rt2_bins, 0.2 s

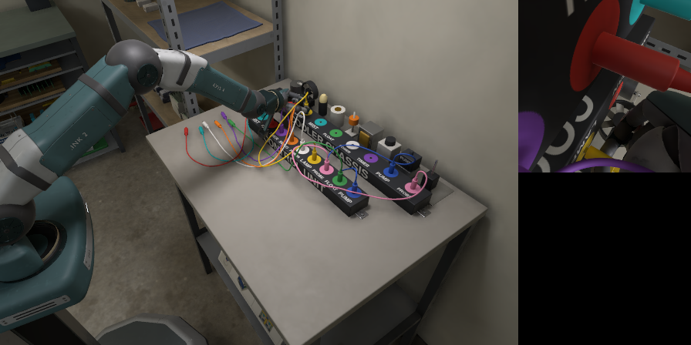R 810 287 907, 88 -27 -40, 26 96 -7, 0, tips 19 36 105, 18 57 108, 6 45 62. Base. Camera 349 -540 1537, 23 69 -69, 92 -38 -8

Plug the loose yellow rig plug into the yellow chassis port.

0 128 128 125 128 128 128 255 128 128 128 128 128 128 128 128 128 128 128 128
